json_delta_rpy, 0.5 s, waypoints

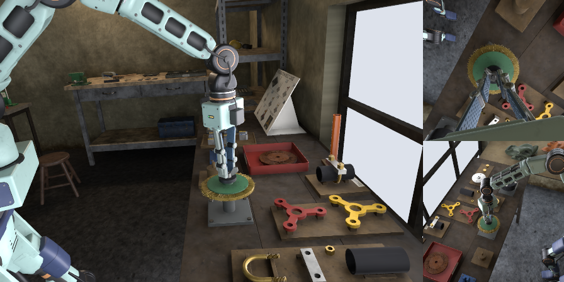R 584 -161 141, 0 0 -100, 89 46 0, 20. Base. Camera 304 -790 471, 34 88 -34, 92 -38 -7

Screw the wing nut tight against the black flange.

{"arm": {"position": {"x": -0.8, "y": 0.0, "z": -0.1}, "rotation": {"roll": 0.1, "pitch": 0.3, "yaw": -32.0}, "grip": 0.00}, "base": {"forward": 0.1, "left": 0.1, "turn_left": 0.0}}
